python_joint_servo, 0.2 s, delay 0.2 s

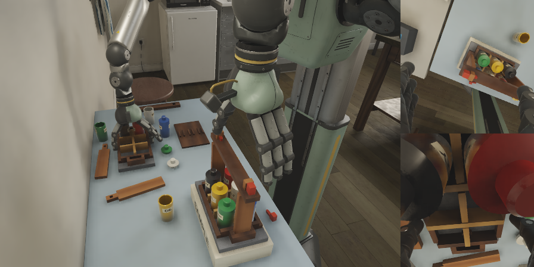R joints 86 49 -125 93 -42 4 -31, 507 -270 51, 3 23 -97, -97 25 4, 113, tips 0 -68 145, 23 93 137, 0 63 147, -23 93 137. L joints 138 47 -131 122 -71 24 -107, 455 264 365, 0 0 -100, 9 -100 0, 126, tips 0 76 145, 23 -74 147, 0 -74 147, -23 -74 147. Torso joints 837. Base. Camera 717 552 657, -42 -71 -57, -86 51 0
right.servo_j([1.503, 0.848, -2.175, 1.622, -0.734, 0.076, -0.547])
right.gripper.move(0.113)
right.move_thumb(0.000, -0.068, 0.145)
right.move_index(0.023, 0.093, 0.137)
right.move_middle(0.000, 0.063, 0.147)
right.move_ring(-0.023, 0.093, 0.137)
left.servo_j([2.406, 0.812, -2.279, 2.124, -1.245, 0.424, -1.872])
left.gripper.move(0.126)
left.move_thumb(0.000, 0.076, 0.145)
left.move_index(0.023, -0.074, 0.147)
left.move_middle(0.000, -0.074, 0.147)
left.move_ring(-0.023, -0.074, 0.147)
torso.move(0.837)
base.move(0.000, 0.000, 0.000)

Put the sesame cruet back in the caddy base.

right.servo_j([1.592, 0.908, -2.149, 1.745, -0.831, 0.061, -0.501])
right.gripper.move(0.111)
right.move_thumb(0.000, -0.065, 0.145)
right.move_index(0.023, 0.102, 0.129)
right.move_middle(0.000, 0.063, 0.146)
right.move_ring(-0.023, 0.102, 0.130)
